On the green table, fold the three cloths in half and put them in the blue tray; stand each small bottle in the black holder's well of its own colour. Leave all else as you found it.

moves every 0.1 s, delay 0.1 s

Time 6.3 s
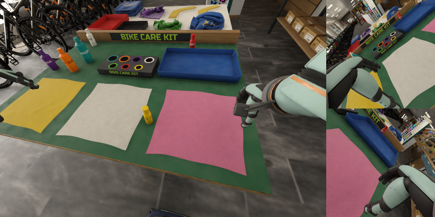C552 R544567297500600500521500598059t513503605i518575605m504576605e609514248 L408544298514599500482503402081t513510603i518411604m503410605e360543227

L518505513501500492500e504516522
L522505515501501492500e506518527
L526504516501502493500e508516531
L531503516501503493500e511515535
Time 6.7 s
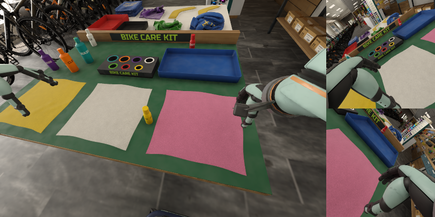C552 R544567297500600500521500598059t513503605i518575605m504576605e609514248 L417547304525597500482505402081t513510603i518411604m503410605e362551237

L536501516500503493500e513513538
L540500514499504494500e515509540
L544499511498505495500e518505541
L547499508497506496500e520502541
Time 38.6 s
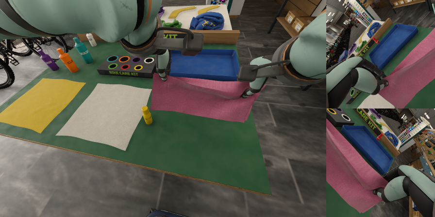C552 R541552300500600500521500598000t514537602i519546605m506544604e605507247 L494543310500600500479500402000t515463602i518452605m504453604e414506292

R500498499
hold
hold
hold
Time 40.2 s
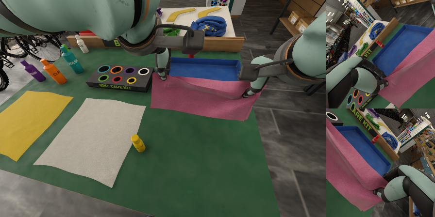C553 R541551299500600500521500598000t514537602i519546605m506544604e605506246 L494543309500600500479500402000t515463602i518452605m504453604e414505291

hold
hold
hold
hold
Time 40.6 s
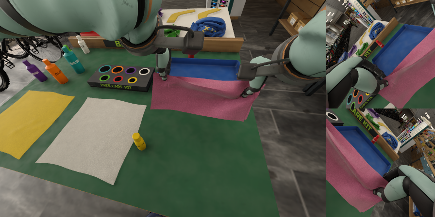C552 R541552300500600500521500598000t514537602i519546605m506544604e605507247 L494543310500600500479500402000t515463602i518452605m504453604e414506292

hold
hold
hold
hold
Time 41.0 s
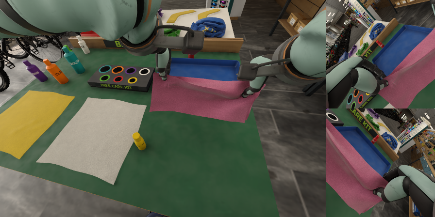C552 R541552300500600500521500598000t514537602i519546605m506544604e605507248 L494543310500600500479500402000t515463602i518452605m504453604e414506292

hold
hold
hold
hold
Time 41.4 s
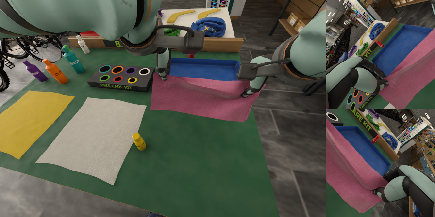C552 R541552300500600500521500598000t514537602i519546605m506544604e605507247 L494543310500600500479500402000t515463602i518452605m504453604e414506292

hold
hold
hold
hold
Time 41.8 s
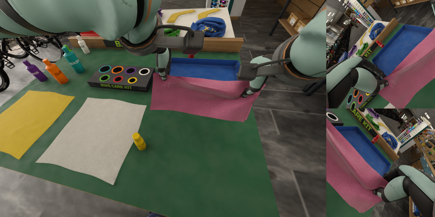C552 R541552300500600500521500598000t514537602i519546605m506544604e605507247 L494543310500600500479500402000t515463602i518452605m504453604e414506292

hold
hold
hold
R500499502 L500498502
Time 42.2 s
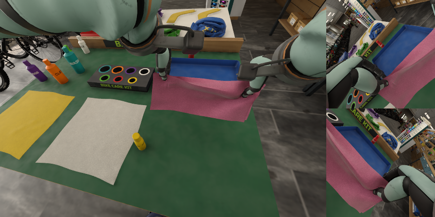C552 R541552300500600500521500598000t514537602i519546605m506544604e605507247 L494543310500600500479500402000t515463602i518452605m504453604e414506292

R501499505 L501499505
R502500511 L502500511
R503501516 L503501516
R503501521 L503502521
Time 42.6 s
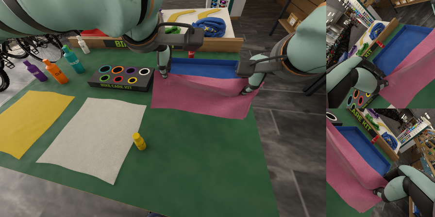C552 R541552303500600500521500598000t514537602i519546605m506544604e605507248 L494543313500600500479500402000t515463602i518452605m504453604e415507293

R504501524 L504501524
R505502525 L504501525
R504502525 L504501525
R504502525 L504502525
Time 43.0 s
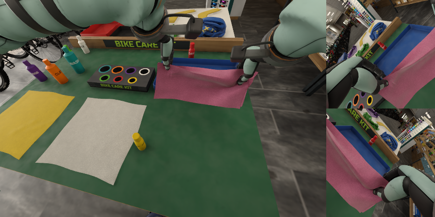C552 R543553313500600499521501598000t514537602i519546605m506544604e603510252 L496545324500600499479499402000t515463602i518452605m504453604e417511295

R504502525 L504502525
R505503525 L504503525
R504505524 L504504524
R503508520500500501500 L504508519
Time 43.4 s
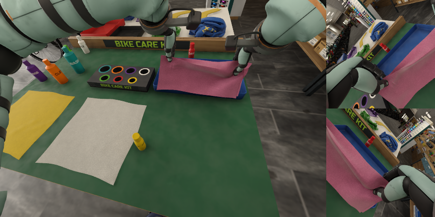C552 R545555325500600499521501598000t514537602i519546605m506544604e600512256 L498546335500600499479499402000t515463602i518452605m504453604e420515298

R503510515499500501500 L503510514
R503511511498501500500 L502511510
R502512508498500500500 L502512508
R501513507498500501500 L501513507
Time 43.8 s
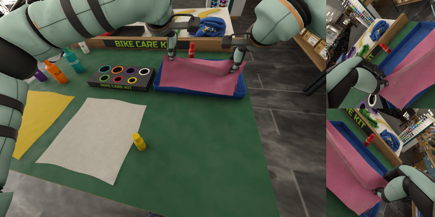C552 R547560332500600497522503598000t514538602i519546605m506544604e597515259 L500551343500600500479500402000t515463602i518452605m504453604e423519300

R501513508498500501500 L502513507
R502512508498500501500 L502513508
R502511508497500501500 L502512508500500500500
R502509508496500501500 L502510509
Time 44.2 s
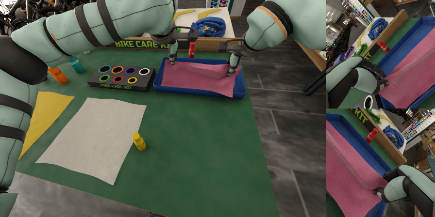C552 R547566336498600493521507597000t514538602i519546605m506544604e596519262 L501558346500600500479500402000t515463602i518452605m504453604e424523301

R502507509496500501500 L502509509499500500500
R502507509496500501500 L502508509
R502507509496500500500 L502508510499500500500
R502508510496500500500 L502509510
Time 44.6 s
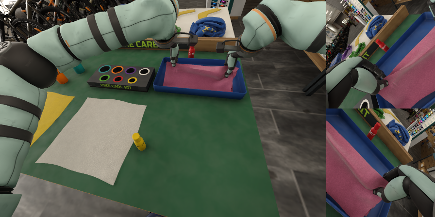C552 R548570340497599487521514597000t514538602i519546605m506545604e593522265 L502562351500600498479498402000t515463602i518452605m504453604e426526302

R503507510496500501500 L502509510499500500500
R502507509496500501500 L502508510
R502507509496500501500 L502508509
R502507510496500501500 L502508509499500501500
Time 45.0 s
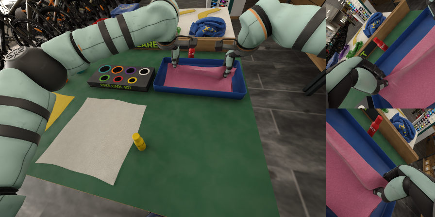C552 R549574345496598480521521596000t514538602i519546605m506545604e588524268 L503567356499600496478496402000t515463602i518452605m504453604e430530303

R502507509496500501500i497477488 L502508510
R502505507496500501500 L502508510
R501503504 L502507509499500500500
R501501503498500500500t503529482 L502506508
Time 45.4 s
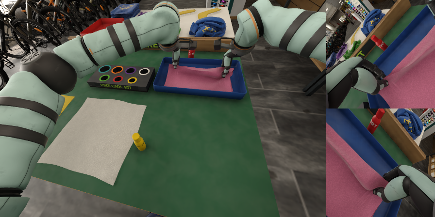C552 R550578349494596473520528594000t514538602i519546605m506544604e582527271 L504571361498600495478495402000t515463602i518452605m504453604e433532303

R501500502m499489494 L502506508
R500500502499500500500i497477487 L502506509500500500500
R500500502498500500500 L502506509499500500500
R501500502 L502506509
